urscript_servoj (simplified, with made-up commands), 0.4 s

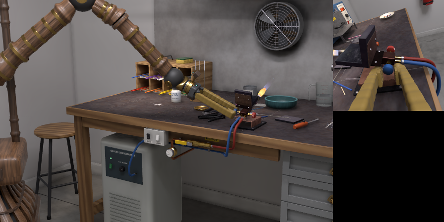R joints -85 46 92 55 -30 -26, 253 1178 870, 47 76 -45, 78 -60 -18, 26. Camera 2232 477 1363, -95 19 -23, 20 98 -1
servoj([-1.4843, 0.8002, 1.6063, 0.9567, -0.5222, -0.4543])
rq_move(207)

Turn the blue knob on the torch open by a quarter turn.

servoj([-1.5027, 0.8094, 1.5655, 1.1724, -0.5453, -0.8041])
rq_move(255)
